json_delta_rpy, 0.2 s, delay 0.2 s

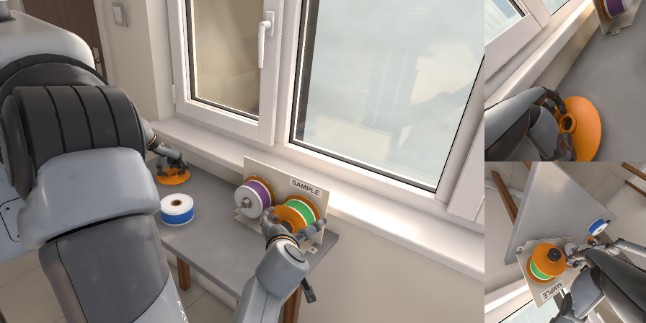R 516 -137 170, 99 16 1, -14 86 -49, 96, tips 17 -20 118, 30 112 119, 6 114 120, -19 113 117. L 529 471 5, 0 1 -100, -93 36 1, 19, tips 17 -21 107, 26 -70 109, 6 -44 69, -13 -41 61. Camera -1 -519 684, 58 65 -49, 75 -66 2

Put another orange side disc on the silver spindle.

{"right": {"position": {"x": 0.0, "y": 0.1, "z": 0.0}}, "left": {"position": {"x": -9.3, "y": -18.9, "z": 20.9}, "rotation": {"roll": 5.0, "pitch": -2.8, "yaw": -4.9}, "grip": 0.05, "thumb": {"thumb_x": 0.5, "thumb_y": -1.8, "thumb_z": -0.1}, "index": {"index_x": -1.0, "index_y": 3.1, "index_z": -0.8}, "middle": {"middle_x": 0.0, "middle_y": 0.0, "middle_z": -2.5}, "ring": {"ring_x": -0.1, "ring_y": -0.9, "ring_z": -1.9}}}
